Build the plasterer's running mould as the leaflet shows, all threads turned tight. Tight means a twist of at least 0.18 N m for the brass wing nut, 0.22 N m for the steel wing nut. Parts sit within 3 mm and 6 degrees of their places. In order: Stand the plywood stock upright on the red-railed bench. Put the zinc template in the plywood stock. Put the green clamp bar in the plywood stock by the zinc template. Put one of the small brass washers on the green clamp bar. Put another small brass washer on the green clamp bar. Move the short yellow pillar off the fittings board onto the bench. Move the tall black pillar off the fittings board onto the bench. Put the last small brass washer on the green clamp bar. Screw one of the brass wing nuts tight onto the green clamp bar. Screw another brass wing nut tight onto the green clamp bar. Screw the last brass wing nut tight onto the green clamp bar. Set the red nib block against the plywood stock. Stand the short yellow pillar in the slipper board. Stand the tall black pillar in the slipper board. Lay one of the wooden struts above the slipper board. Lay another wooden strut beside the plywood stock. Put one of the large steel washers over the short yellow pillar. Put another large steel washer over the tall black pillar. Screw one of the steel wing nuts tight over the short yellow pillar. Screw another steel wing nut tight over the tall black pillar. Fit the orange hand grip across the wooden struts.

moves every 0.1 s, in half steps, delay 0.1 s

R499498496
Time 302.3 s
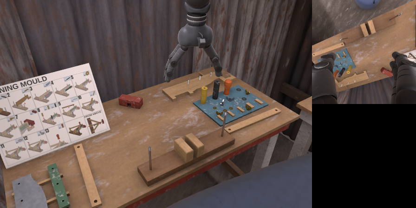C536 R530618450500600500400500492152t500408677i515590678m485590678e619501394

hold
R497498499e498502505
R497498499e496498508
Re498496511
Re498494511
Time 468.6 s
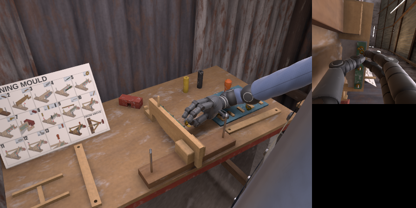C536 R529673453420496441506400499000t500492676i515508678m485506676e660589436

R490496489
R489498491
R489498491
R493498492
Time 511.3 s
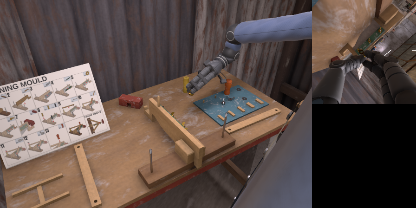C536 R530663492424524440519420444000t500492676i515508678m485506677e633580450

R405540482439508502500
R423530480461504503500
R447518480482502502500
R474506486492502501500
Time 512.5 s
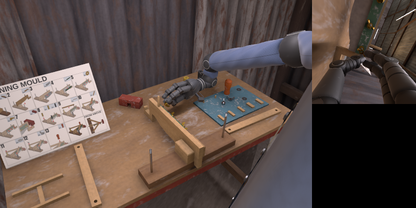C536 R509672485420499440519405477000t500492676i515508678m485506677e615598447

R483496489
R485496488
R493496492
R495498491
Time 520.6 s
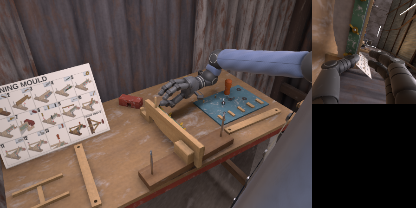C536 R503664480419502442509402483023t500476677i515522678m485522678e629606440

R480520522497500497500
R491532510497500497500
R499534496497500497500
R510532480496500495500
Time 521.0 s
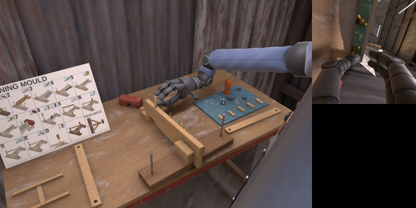C536 R502671482419502442507401486023t500476677i515522678m485522678e618604444

R515520469496500495500
R520506461497502497500
R519488462495502498500e553518482
R517470469495500498500
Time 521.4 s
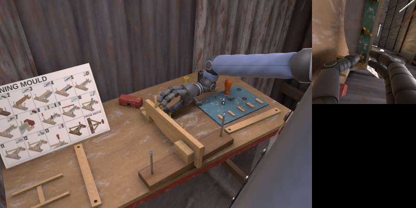C536 R506672475418502442504401490024t500476677i515522678m485522678e628609439

R509458482497500497500
R499458496497500497500
R487462511495500498500
R479470524495500498500
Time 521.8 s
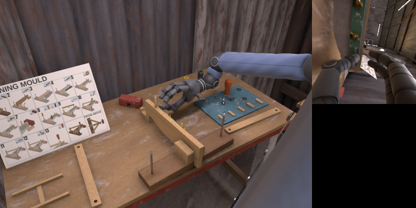C536 R505664476418503442502400493024t500476677i515522678m485522678e632609438

R476486529495500498500
R476504527497500497500
R482520521497500497500e436472529
R491530510497500497500e450478521
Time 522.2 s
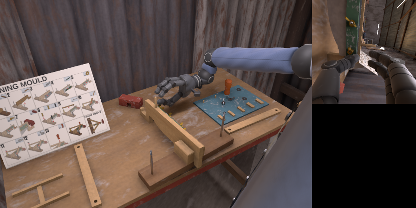C536 R501666482418502442500400496024t500476677i515522678m485522678e622604443

R499534496497500497500e465492510
R509532482497500497500e488508496
R515522469496500495500
R519506464496500495500
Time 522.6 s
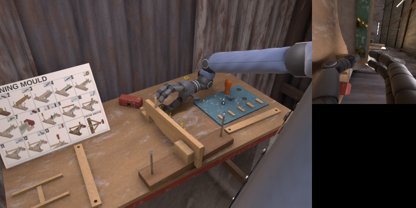C536 R503673480419503442498400498024t500476677i515522678m485522678e621605443

R521490463495502498500
R517472469495502498500
R508462480497500497500
R499454496497500497500
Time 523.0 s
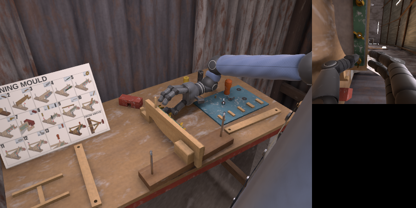C536 R506668475418503442495400502026t500474677i515522678m485522678e632609438

R488458508495500498500
R480470522495500498500t500503499
R474486530495498498500t500504499
R474502530
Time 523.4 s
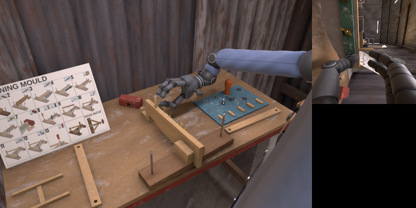C536 R503663479419503442493400506023t500477676i515522678m485522678e627606441

R479518524497500499500e438470530
R487532513497500497500
R499538498496500495500t500498501
R507534483497502497500t500497501
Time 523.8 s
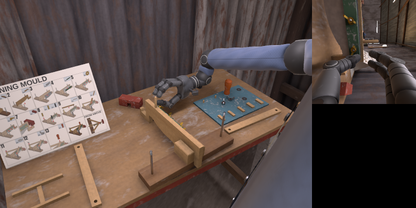C536 R500669484419502442491401508020t500480675i515522678m485522678e617602445

R515526469497502497500t500496502
R520510461497500497500t500495502
R520492461497500497500t500495501
R518474466494500496500
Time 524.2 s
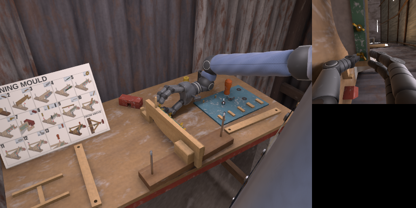C536 R504673478419503442489401511025t500474677i515522678m485522678e625608441

R511460477
R499454492495500498500t500502499
R490458508495500498500
R480468522495500498500t500505499
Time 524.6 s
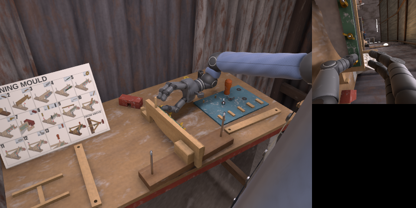C536 R504664477419503442486402515028t500472677i515522678m485522678e630608439

R474484530495500498500t500505499
R474504530497500497500t500505499e435466533
R479518526497500497500e438466530
R487532513497500497500e443480520
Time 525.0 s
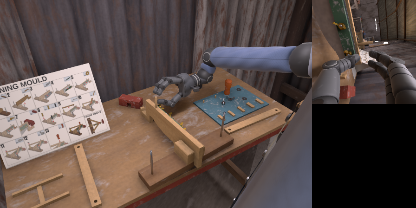C536 R500666484419502442484403519020t500479676i515522678m485522678e620603444

R497538499
R507536483497502497500t500497501
R516526471496502495500
R520510466497500497500t500496501
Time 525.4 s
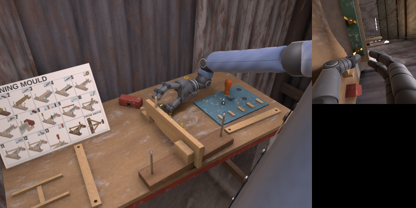C536 R501673482418503442482404521021t500479676i515522678m485522678e618605443

R514494474497500497500t500496501
R504492486495500498500t500496501
R500492500495500498500
R508494506
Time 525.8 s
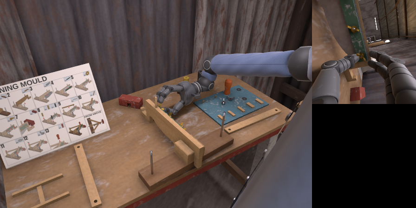C536 R503673480419502442480405524026t500474677i515522678m485522678e621606442

R518500511500502500500t500501500i500494500m500496501
R519512512m500496500
R511518507500502500500m500495500
R499506498500502500500t500503499i500499499m500500499
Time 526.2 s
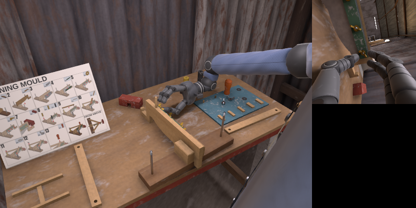C536 R506676483418502443480405525020t500475677i515517678m485518678e619605443

R495496493i500499500m500498500
Rt500506500
hold
Rt500501500
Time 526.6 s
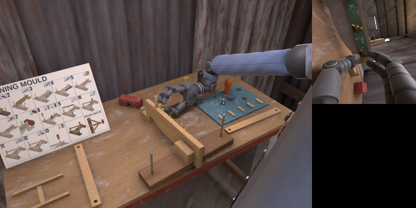C536 R506675483417502444481405525014t500480677i515516678m485517678e620605443

Rt500502500
hold
hold
hold
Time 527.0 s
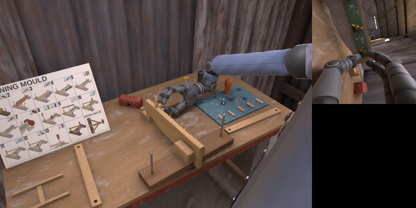C536 R506675483417502444481405525012t500482677i515516678m485517678e620605443

hold
hold
hold
hold
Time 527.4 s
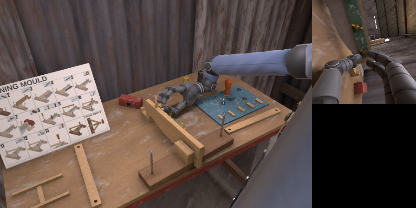C536 R506675483417502444481405525012t500482677i515516678m485517678e620605443

hold
hold
hold
hold
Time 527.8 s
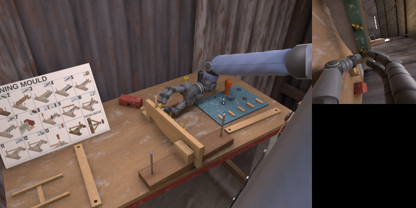C536 R506675483417502444481405525012t500482677i515516678m485517678e620605443

hold
hold
hold
hold
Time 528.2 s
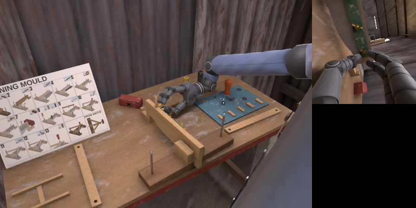C536 R506675483417502444481405525012t500482677i515516678m485517678e620605443

hold
hold
hold
hold
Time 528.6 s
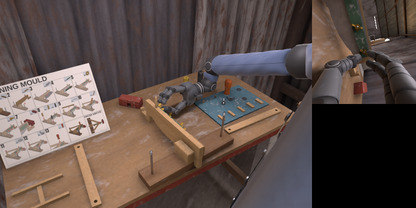C536 R506675483417502444481405525012t500482677i515516678m485517678e620605443

hold
hold
hold
hold
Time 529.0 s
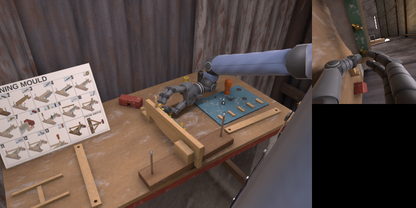C536 R506675483417502444481405525012t500482677i515516678m485517678e620605443

R493496486489502491500
R486498479478502484500
R485498480e494512494
R487496486492500494500e496500499
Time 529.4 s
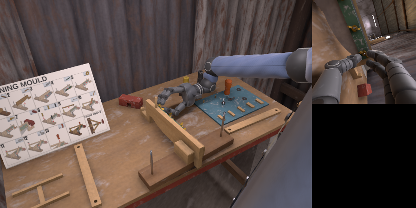C536 R504676480417502444474410534012t500482677i515516678m485517678e621609441

R492498490469502479500
R497500492439502458500
R501502491428502451500
R501500491429502453500e470500504
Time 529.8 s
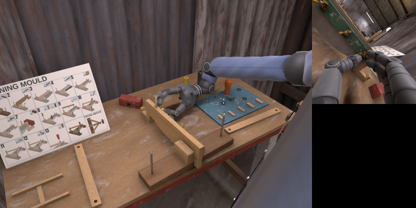C536 R503676480417503444456437564012t500482677i515516678m485517678e617612440

R501500489431500454500e484492503
R502496489431500454500i500501499e489492504
R502496489431502452500e493500505
R502496489431502454500e494498502
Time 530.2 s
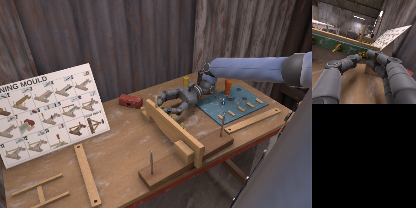C536 R504677479417502444444503583012t500482677i515517678m485517678e617613439

R502494489433502453500e496498506
R501494489433502453500e489500506
R501494489431502454500e488500502
R502492489431502454500t500501499e492498503
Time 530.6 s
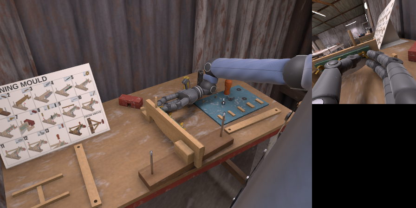C536 R504677478417502444457560567013t500481677i515517678m485517678e618614438

R502490489434502455500i500500501e493500505
R501490491431502454500i500499501e489500504
R499490492428502451500e484502503
R499492492437502458500e486500507
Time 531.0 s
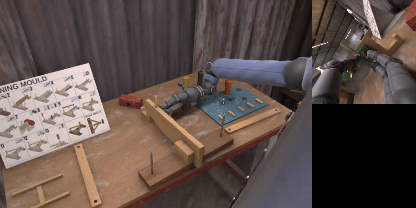C536 R505676477417502444481593532012t500482676i515517678m485517678e619616437

R499494492467500478500
R500494494489500493500
R500494494499500498500t500501500
hold
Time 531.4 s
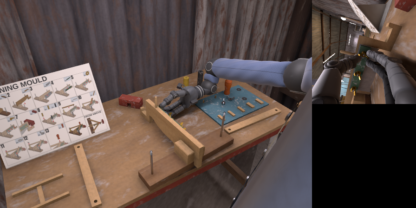C536 R505675477417502444491598517012t500482676i515516679m485517678e619616437

hold
hold
hold
hold
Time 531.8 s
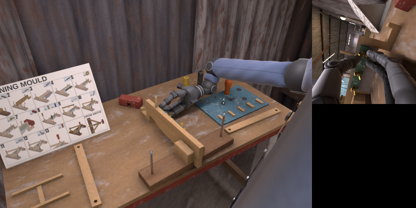C536 R505675477417502444491598517012t500482676i515516679m485517678e619616437

hold
hold
R498494494483500489500e490490508
R500494494469500479500e496486506
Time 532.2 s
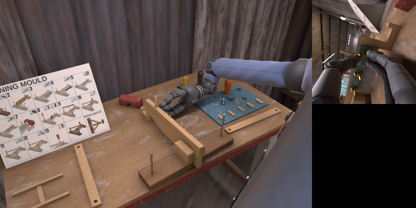C536 R505675477417502444497600509012t500482676i515516679m485517678e619616437

R500494494478500484500
R497494492492500494500t500501500
R497496492i500500499
hold
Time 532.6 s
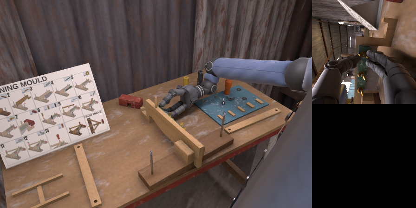C536 R505675477417502444501600502012t500482677i515516678m485517678e619615437

R500496494505500502500t500498500i500502500m500502500
R498496494525500519500i500503500e512480511
R501498496545500531500t500498500i500502500
R508498499535500522500
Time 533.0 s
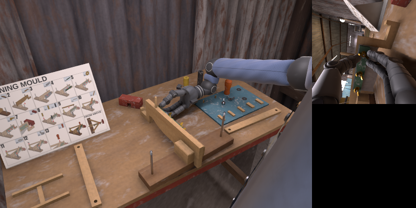C536 R505676477417502444487596523016t500480677i515519678m485518678e623613438

R512496504513500508500
R515494506
R515496506506500504500t500501500
R509500501536500524500m500499500
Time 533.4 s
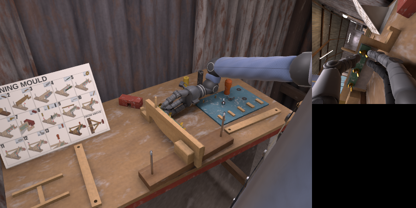C536 R508676479417502444484595527016t500480677i515519678m485518678e623610439

R499500498569498546500t500502500i500498500m500498500
R497500497583498556500i500499500m500499500
R496500499586498559500i500498500m500499500
R498500501586500559500e521480505
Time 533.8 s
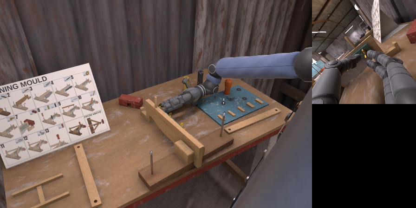C536 R507677480417502444450545574013t500482677i515517678m485517678e628606441

R496496501586500559500
R498496501585500557500
R497496503586500559500
R496494501586500559500
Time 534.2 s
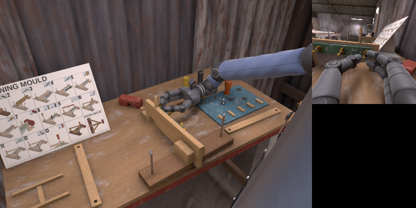C536 R507677481417502444445478580012t500482677i515516678m485517678e632602442

R496494501585500557500
R498492501585500557500
R497490499586498559500
R497490499584498560500
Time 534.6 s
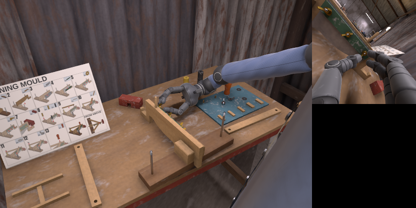C536 R506675482417502444473411536013t500482677i515517678m485517678e635598442

R497490499586500559500
R499492496585500557500
R501490496580500555500
R501492497550500536500
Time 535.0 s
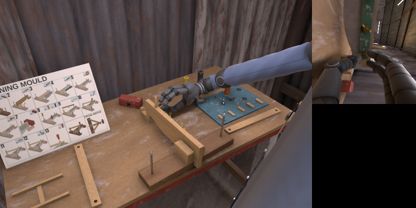C536 R506674482417503444509402482012t500482677i515517678m485517678e636596443

R501496497517500511500
hold
hold
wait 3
R499496498
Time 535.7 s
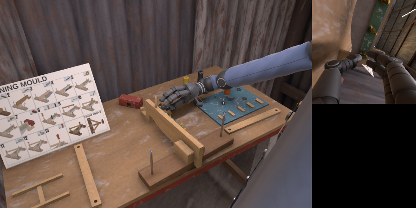C536 R506674482417503444514404475012t500482677i515517678m485517678e636595443

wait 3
R490498497489500491500
R481498494478500484500
R480498490
R486496490494500496500
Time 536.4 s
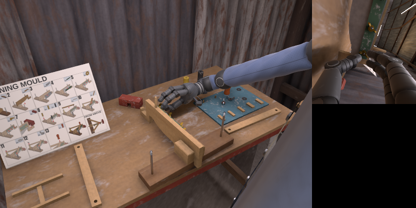C536 R503674481417502444507401485012t500482677i515517678m485517678e634596443

R491496493483500489500
R497498497467500478500
R499502498458502470500
R499500498460502471500
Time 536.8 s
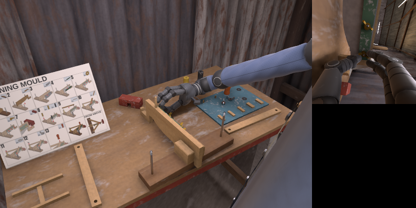C536 R502675481417502444493400506012t500482677i515517678m485517678e634598443

R499498496475500481500
hold
hold
hold
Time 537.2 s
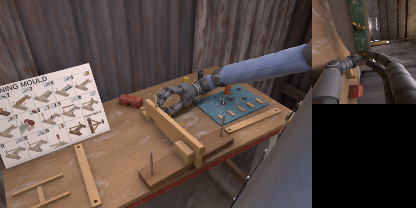C536 R502675481417502444486403517012t500482677i515517678m485517678e633598443

R501500497480500486500
R501500497461502473500
R499500496470502481500t500501499
hold
